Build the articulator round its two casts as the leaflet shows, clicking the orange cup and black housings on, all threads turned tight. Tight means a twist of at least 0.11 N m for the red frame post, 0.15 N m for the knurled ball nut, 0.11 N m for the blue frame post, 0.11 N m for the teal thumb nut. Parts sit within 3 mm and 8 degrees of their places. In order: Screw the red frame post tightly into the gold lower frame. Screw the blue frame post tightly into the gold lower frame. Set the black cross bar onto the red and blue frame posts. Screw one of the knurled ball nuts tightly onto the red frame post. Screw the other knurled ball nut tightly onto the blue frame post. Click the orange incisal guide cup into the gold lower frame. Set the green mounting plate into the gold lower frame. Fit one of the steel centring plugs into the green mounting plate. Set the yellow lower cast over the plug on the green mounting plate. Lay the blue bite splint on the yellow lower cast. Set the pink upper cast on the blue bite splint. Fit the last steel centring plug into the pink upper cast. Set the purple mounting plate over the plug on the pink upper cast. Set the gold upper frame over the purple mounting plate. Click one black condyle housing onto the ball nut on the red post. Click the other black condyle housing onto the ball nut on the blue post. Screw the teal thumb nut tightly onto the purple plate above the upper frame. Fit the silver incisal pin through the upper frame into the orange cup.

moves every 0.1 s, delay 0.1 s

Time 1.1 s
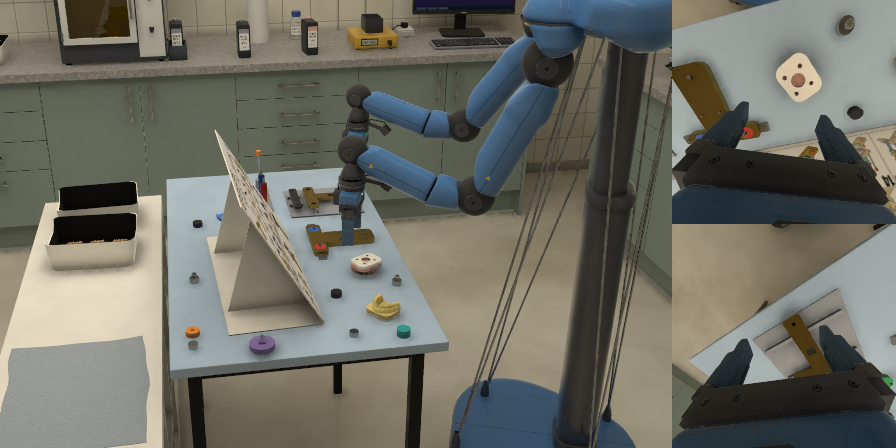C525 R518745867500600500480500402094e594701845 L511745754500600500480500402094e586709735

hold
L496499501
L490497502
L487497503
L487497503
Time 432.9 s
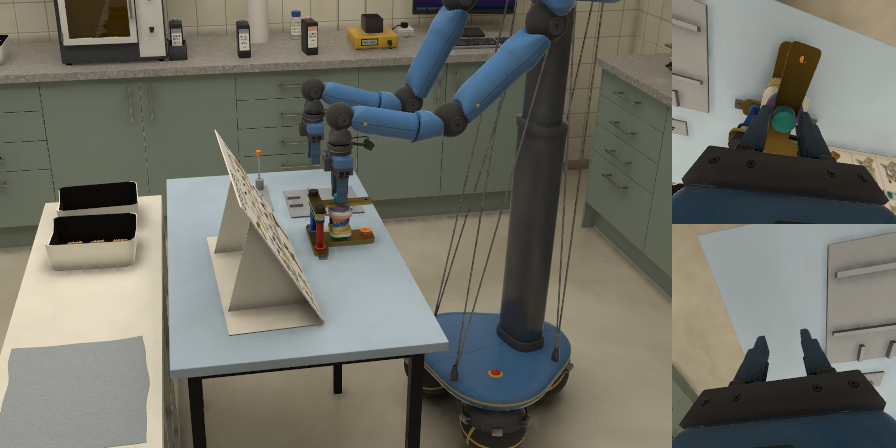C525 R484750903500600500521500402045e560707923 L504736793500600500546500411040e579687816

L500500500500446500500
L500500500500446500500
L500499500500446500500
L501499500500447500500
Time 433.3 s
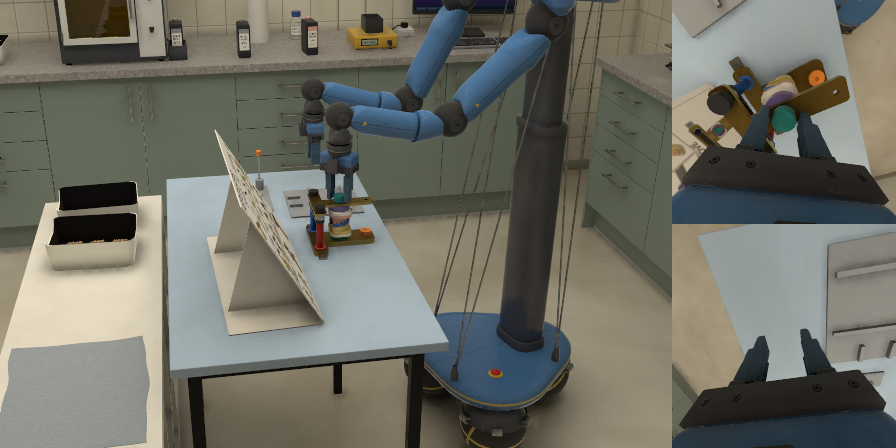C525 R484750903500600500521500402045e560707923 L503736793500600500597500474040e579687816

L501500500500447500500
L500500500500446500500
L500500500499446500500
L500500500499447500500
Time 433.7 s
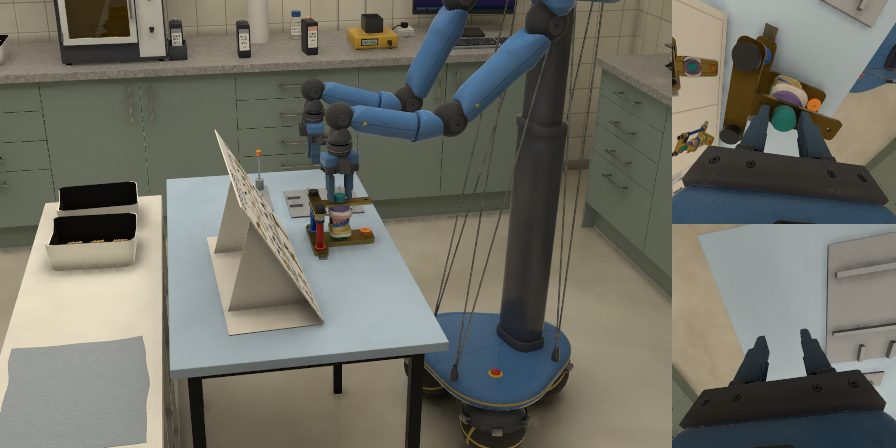C525 R484750903500600500521500402045e560707923 L503736792500600500584500554040e579687816

L500500501500447501500
L500499500500446501500
L501500500500447500500
L501500500500463500500
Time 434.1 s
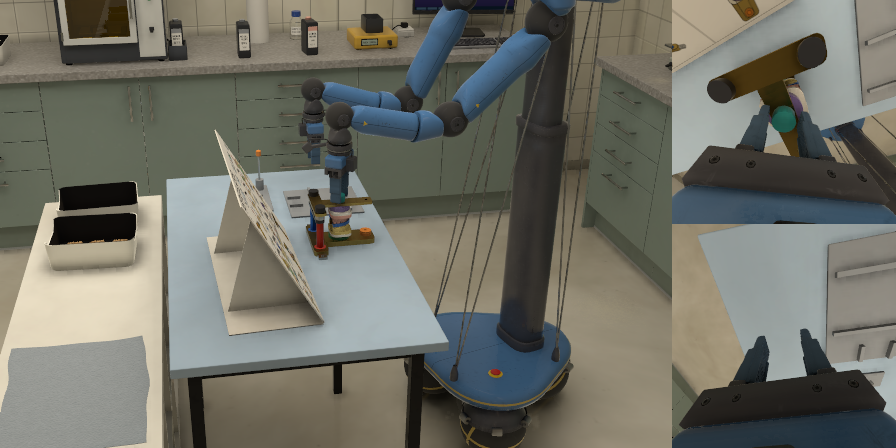C525 R484750903500600500521500402045e560707923 L503736793500600500517500598040e579687816

L500500500500485500500
L500499500
hold
hold
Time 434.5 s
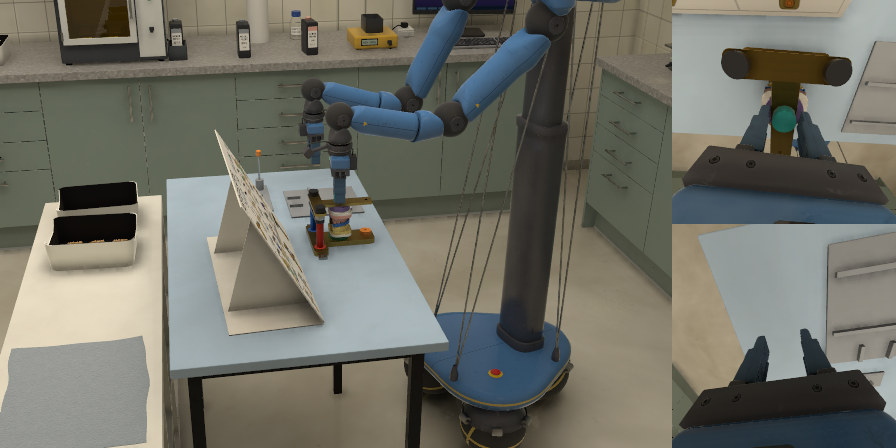C525 R484750903500600500521500402045e560707923 L503736793500600500494500600040e579687816

hold
L500500500500500500460
hold
hold
hold
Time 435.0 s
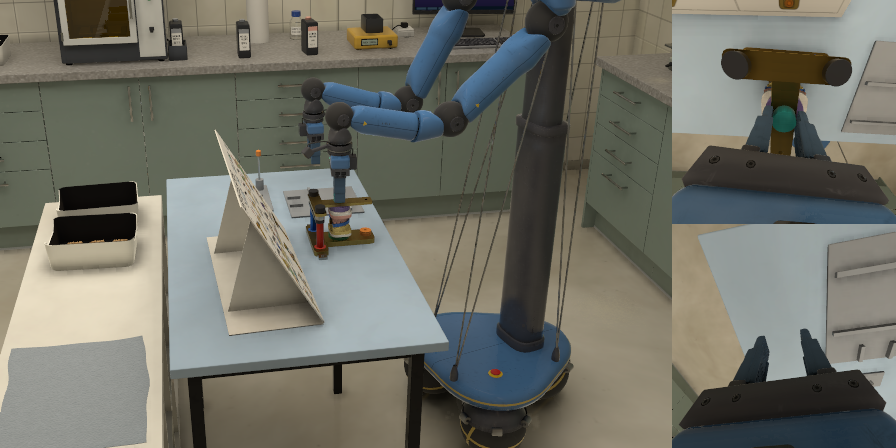C525 R484750903500600500521500402045e560707923 L503736793500600500494500600031e579687816

hold
hold
L501500500500508500500
L501501500500530500500
L500502500500549500500
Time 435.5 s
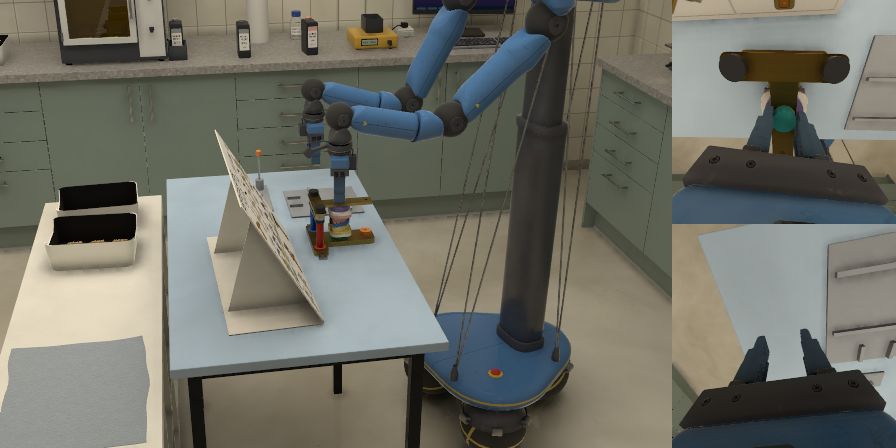C525 R484750903500600500521500402045e560707923 L503736793500600500515500599031e579687816

L500502500500556500500
L501502500500558500500
L500502500500558500500
L500502500500558499500
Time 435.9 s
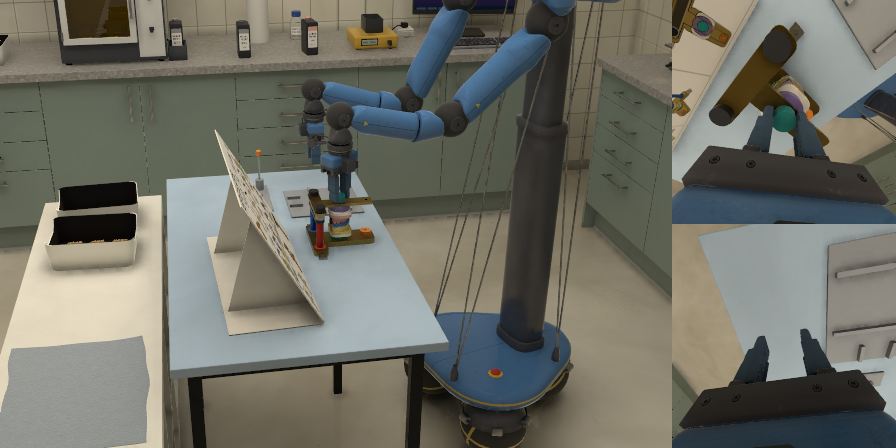C525 R484750903500600500521500402045e560707923 L503736793499600500586501552031e579687816

L500502500500558499500
L501502500500558500500
L501502500500558500500
L500502500500558499500
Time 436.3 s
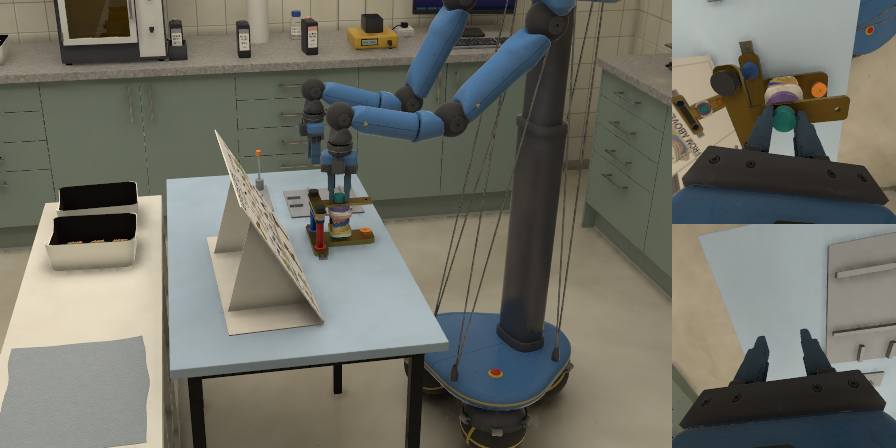C525 R484750903500600500521500402045e560707923 L503736793499600500594501466031e580687816

L500502500500558499500
L501502500500558500500
L501502500500558500500
L500502500500558499500
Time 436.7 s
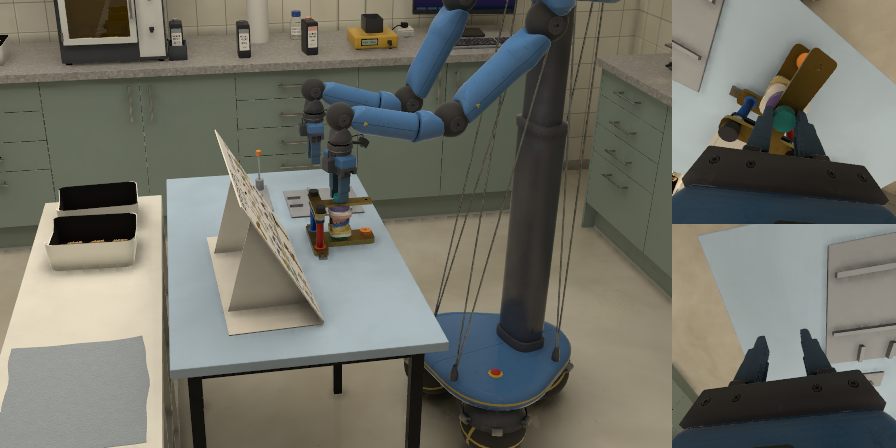C525 R484750903500600500521500402045e560707923 L503736793499600500532501405031e579687816

L500502500500558499500
L501502500500558500500
L501502500500558500500
L500502500500558500500
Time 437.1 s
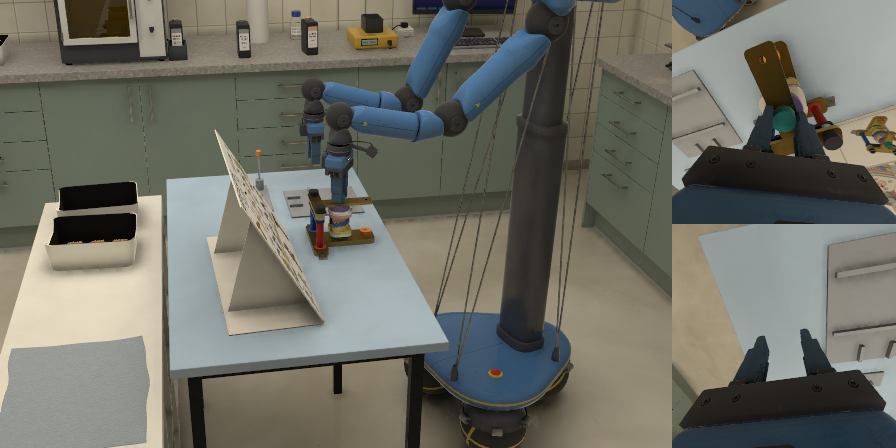C525 R484750903500600500521500402045e560707923 L503736793500600501446500416031e579687816

L500503500500558500500
L500503500500558500500
L500503500500558500500
L500503500500558500500
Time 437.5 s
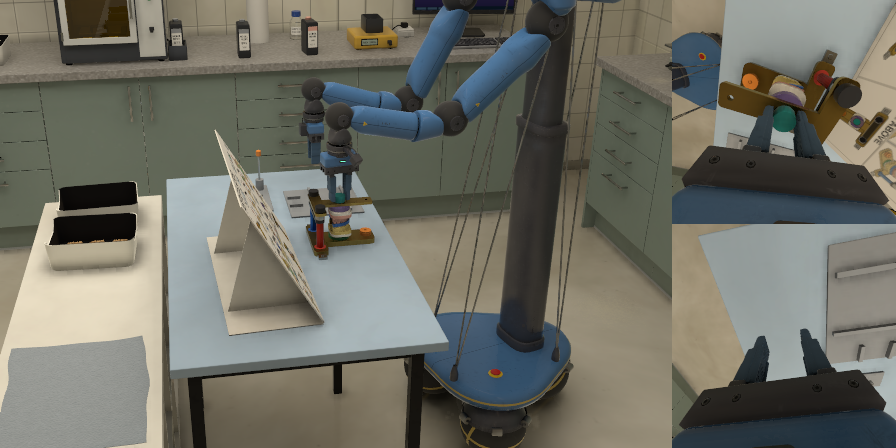C525 R484750903500600500521500402045e560707923 L503736793500600500402500478031e579686816

L501503500500558500500
L501503500500558500500
L500503500500558500500
L500503500500550500500
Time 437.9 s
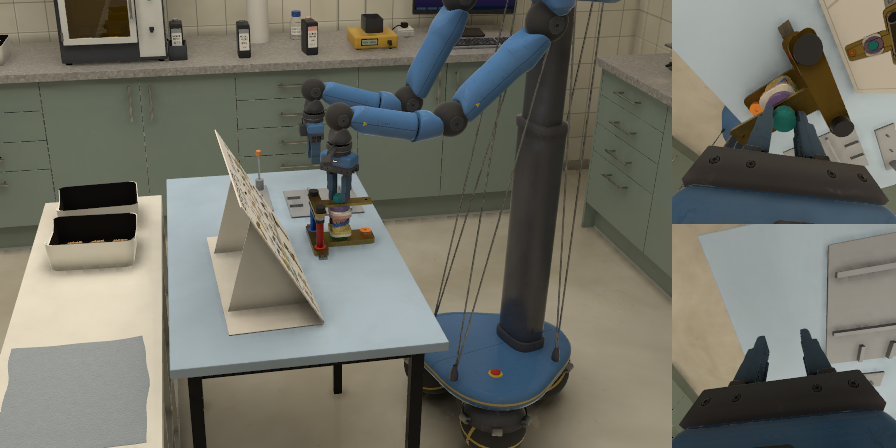C525 R484750903500600500521500402045e560707923 L503736793500600500429500570031e579687816

L501503500500528500500
L501503500500509500500
hold
hold
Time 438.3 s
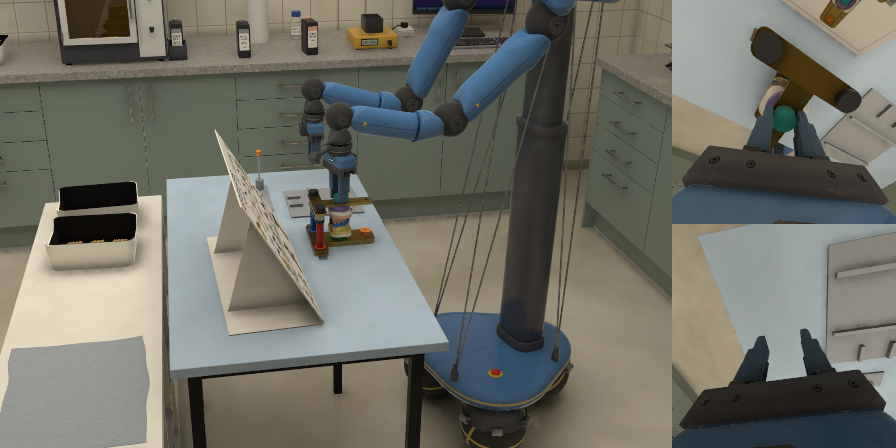C525 R484750903500600500521500402045e560707923 L503736793500600500449500586031e579687816

L500500500500500500500
hold
hold
hold
L500500500500500500510
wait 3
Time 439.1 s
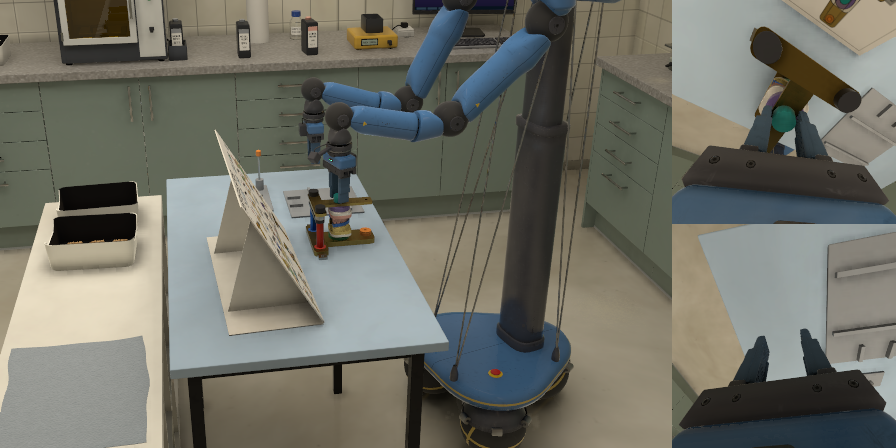C525 R484750903500600500521500402045e560707923 L503736793500600500449500586041e579687816

L500500500500496500500
L501499500500476500500
L501499500500456500500
L501500501500448500500
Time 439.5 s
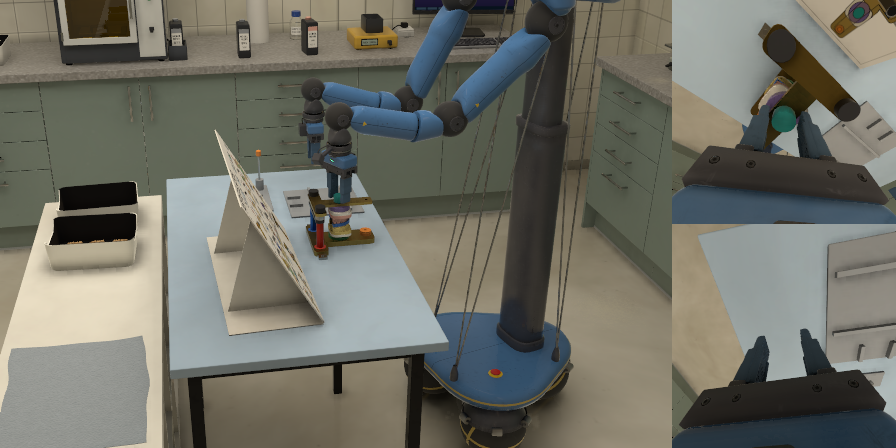C525 R484750903500600500521500402045e560707923 L503736793500600500429500570041e579687816

L500500501500446500500
L500500500499446500500
L500499500499446500500
L500499500500446500500
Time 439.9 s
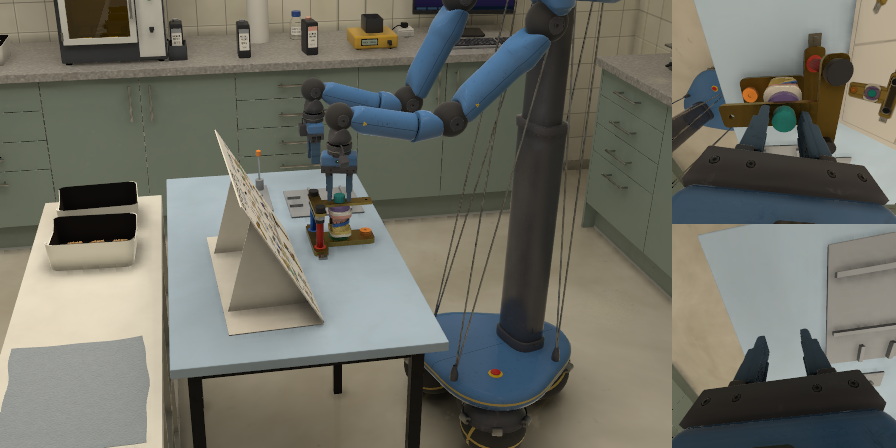C525 R484750903500600500521500402045e560707923 L503736793500600500401500485041e579687816

L500500500500446500500
L501500500500446500500
L501500500500446501500
L500500500500446500500
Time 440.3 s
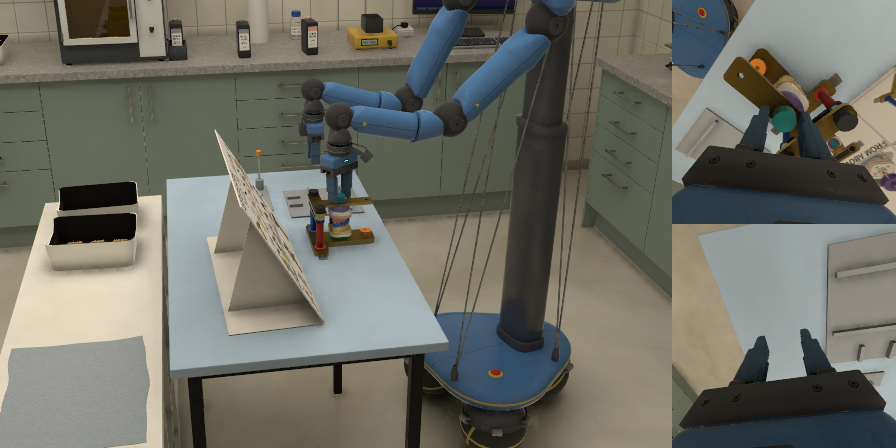C525 R484750903500600500521500402045e560707923 L504736793500600500445500417041e580687816

L500499500500446500500
L500499500500446500500
L501500500500447500500
L500500500500447500500
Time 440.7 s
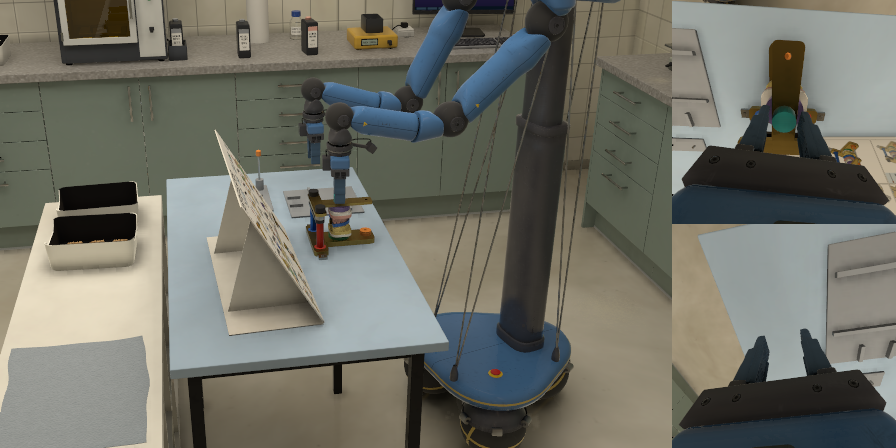C525 R484750903500600500521500402045e560707923 L503736793500600500524500403041e579687816

L500500500500446500500
L500499500500446500500
L500499500500446500500
L500500500500446500500
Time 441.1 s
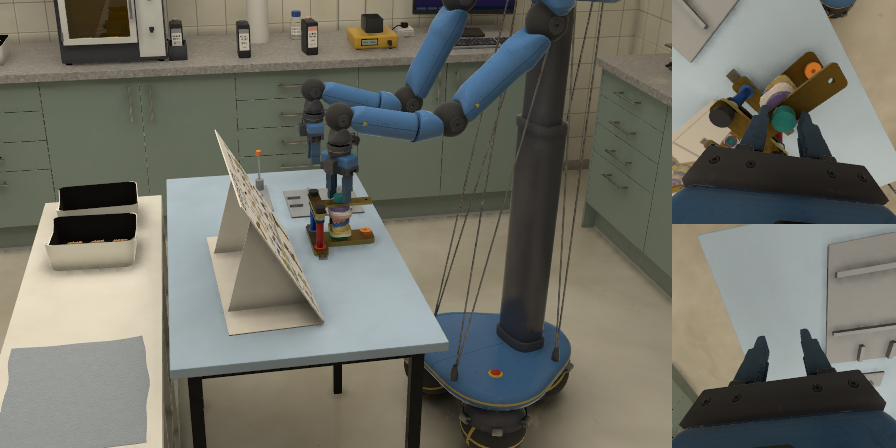C525 R484750903500600500521500402045e560707923 L503736793500600500588500453041e579687816

L501500500500446500500
L501499500499446500500
L500499500499447500500
L500500501500447501500
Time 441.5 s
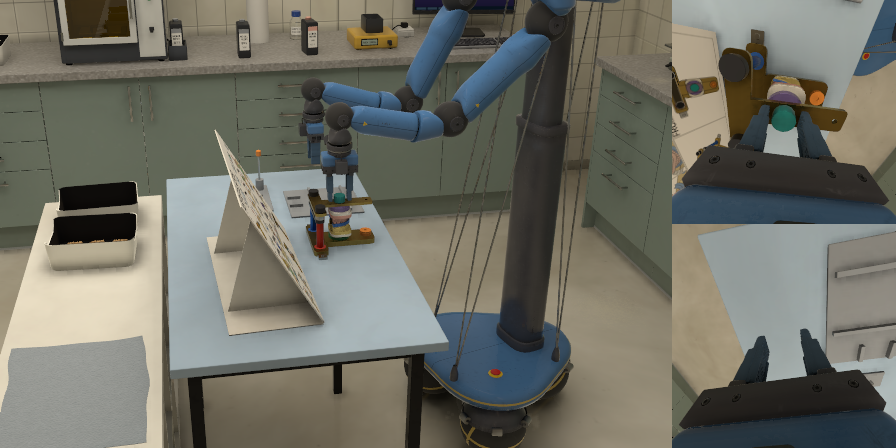C525 R484750903500600500521500402045e560707923 L503736793500600500597500524041e579687816

L500500501500446501500
L501500500500446500500
L500499500500450500500
L500500500500469500500
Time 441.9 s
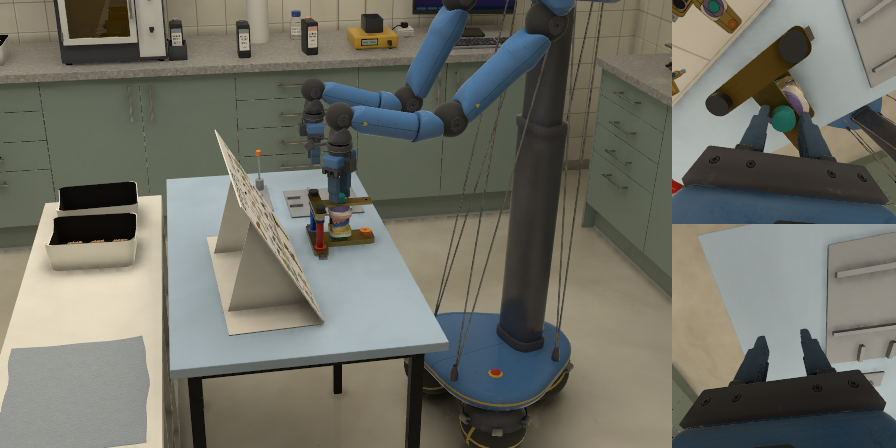C525 R484750903500600500521500402045e560707923 L503736793500600500541500591041e579687816

L500500500500490500500
hold
hold
L500499500500500500460
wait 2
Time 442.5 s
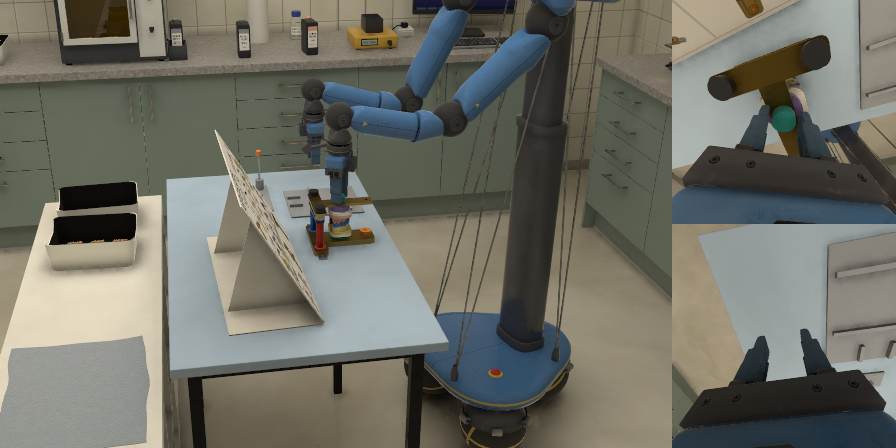C525 R484750903500600500521500402045e560707923 L503736793500600500532500595041e579687816

L501500500
hold
hold
L501501500500513500500
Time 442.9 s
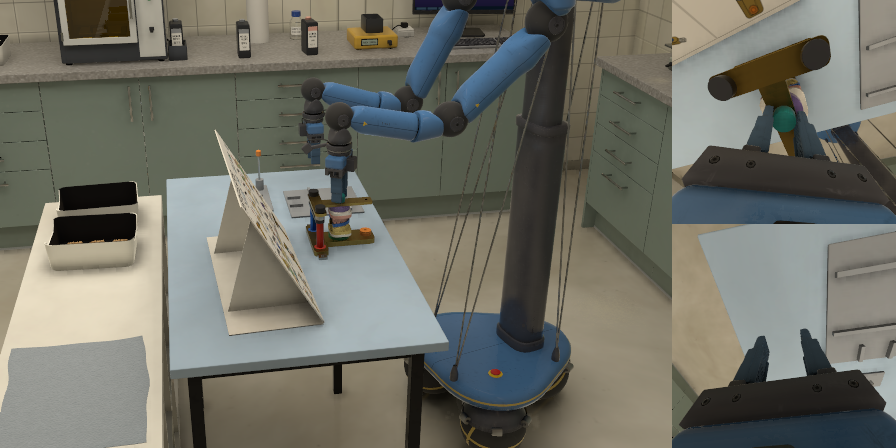C525 R484750903500600500521500402045e560707923 L503736793500600500532500595031e579687816

L501502500500537500500
L501503500500552500500
L501503500500557500500
L501503500500558500500
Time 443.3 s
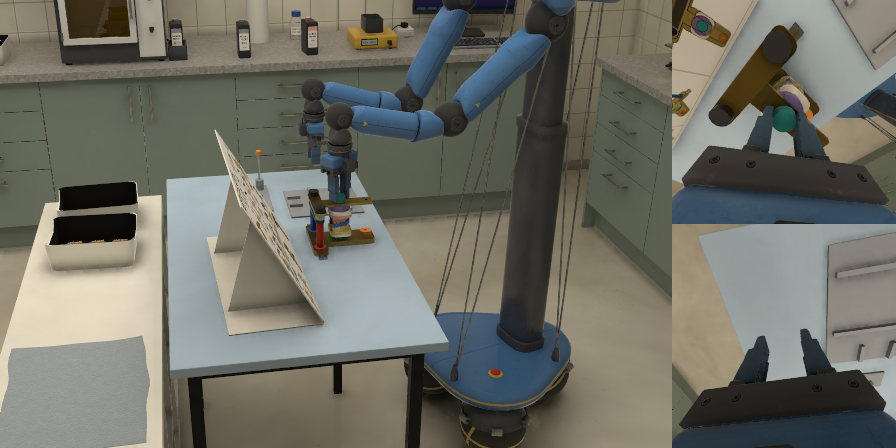C525 R484750903500600500521500402045e560707923 L503736793500600500586500552031e579687816

L501503500500557500500
L501503500500557500500
L501503500500558499500
L500503500500558499500
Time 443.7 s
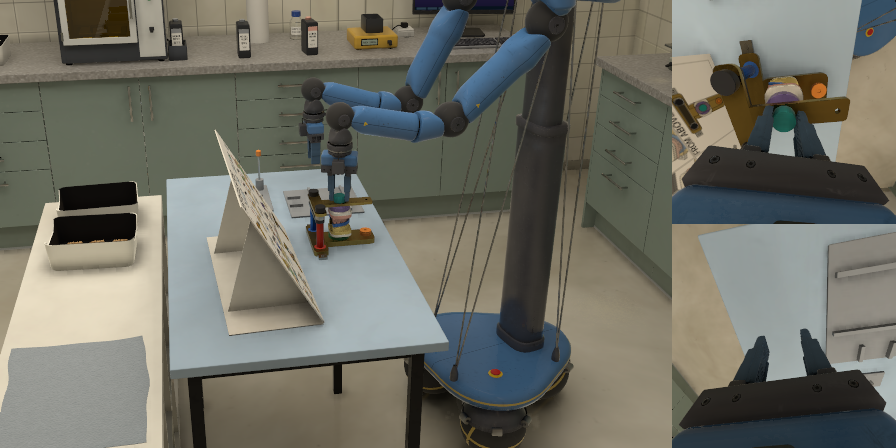C525 R484750903500600500521500402045e560707923 L503736793500600500594500467031e579687816

L500503500500558500500
L501502500500557500500
L501502500500557499500
L500502500500558499500
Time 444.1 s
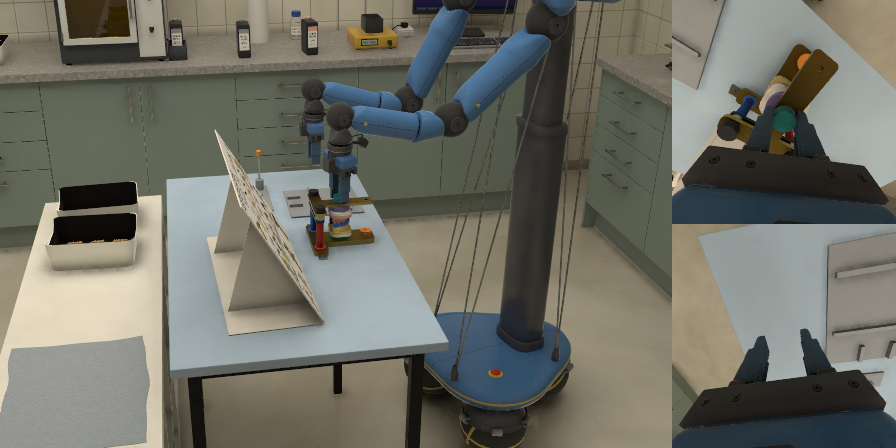C525 R484750903500600500521500402045e560707923 L503736793500600500535500406031e579687816

L500502500500558500500
L501502500500558500500
L500502500500558500500
L500502500500558499500
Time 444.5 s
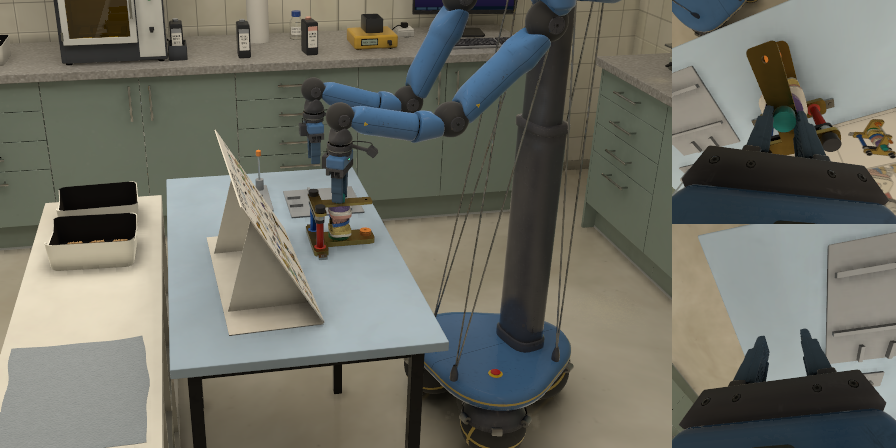C525 R484750903500600500521500402045e560707923 L503736793500600500450500413031e579687816

L500502500500557499500
L500502500500557500500
L501501500500558500500
L501500500500558500500
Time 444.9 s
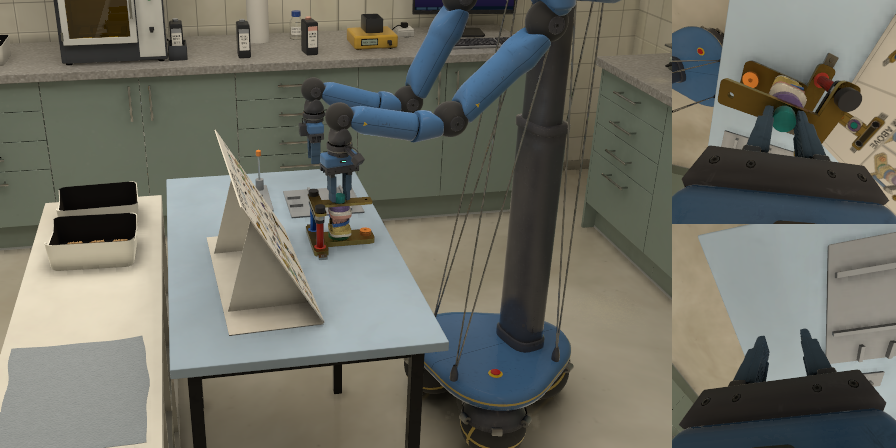C525 R484750903500600500521500402045e560707923 L503736792500600500404500472031e579687816

L501500501500558500500
L501499501500559500500
L501499501500559499500
L501499501500549499500
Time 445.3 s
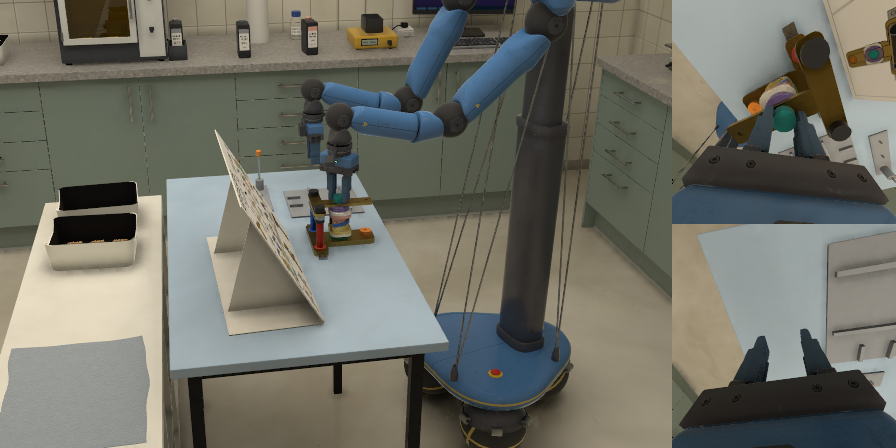C525 R484750903500600500521500402045e560707923 L503736792500600500424500565032e579687816

L501499501500531500500
L501499501500516500500
L500499500500507500500
hold
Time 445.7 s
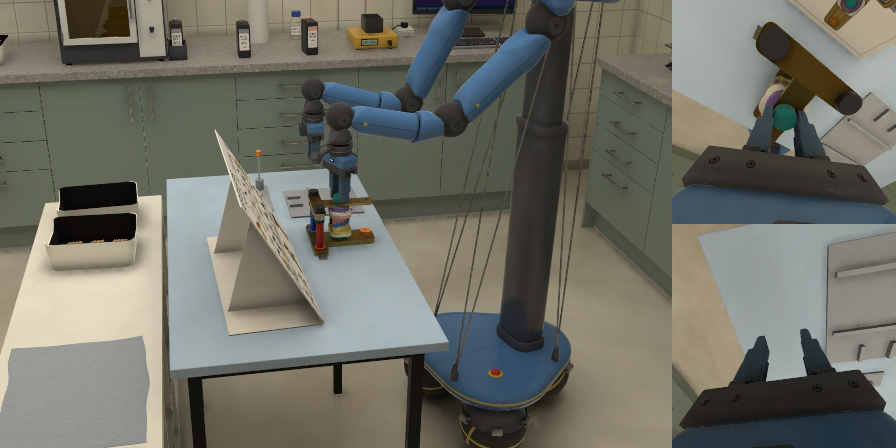C525 R484750903500600500521500402045e560707923 L504736793500600500446500584031e579687816

hold
L500499500500501500510
hold
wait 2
L500500500
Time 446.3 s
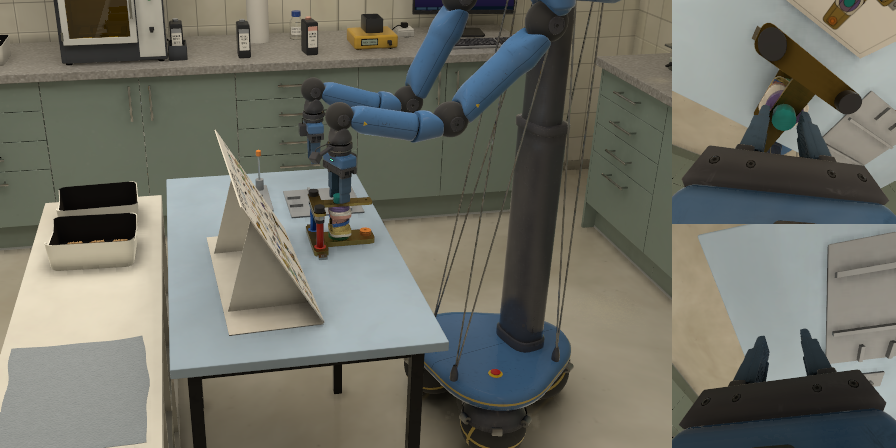C525 R484750903500600500521500402045e560707923 L504736793500600500446500584041e579687816

hold
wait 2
R494496496500500501484 L501492500
R486492492500500502500 L502485499
R479489489499500503500 L505485494500497500500
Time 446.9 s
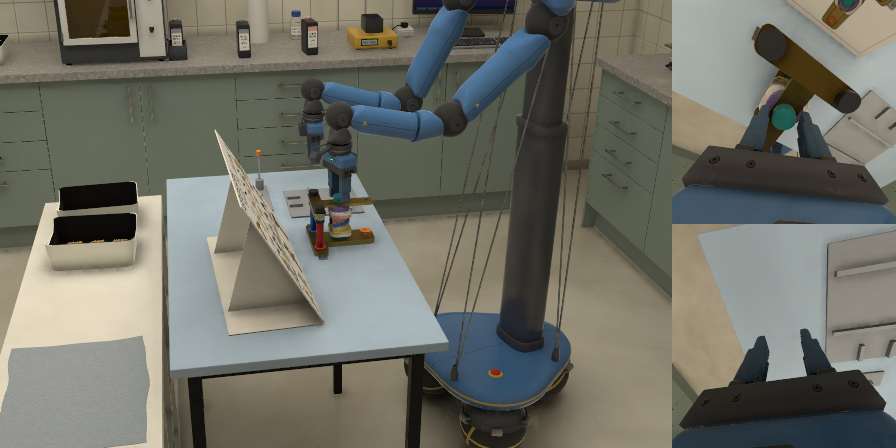C525 R482749902499600500521500402045e557706922 L504734793500600500446500584041e579687816

R474486487499500503500 L511489488500494500500
R468482483499500504500 L519494480500490500500
R463479480499500505500 L525500473500487500500
R461478480499500505500 L531505467500484500500
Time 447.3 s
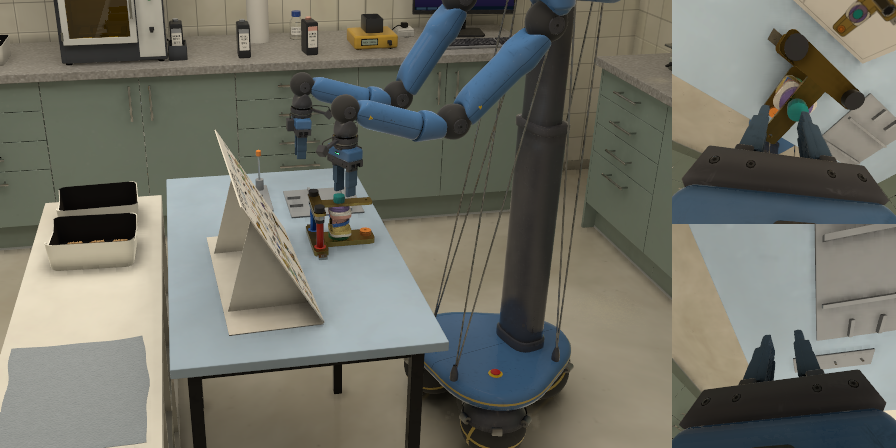C525 R471744896495600499521500402029e549701919 L508730787500600500439500579041e582689814

R461478480499500506500 L534508464500482500500
R463480481499500506500 L534509465500482500500
R466481483499500505500 L532509467500484499500
R471484486499500504500 L528508471500486499500
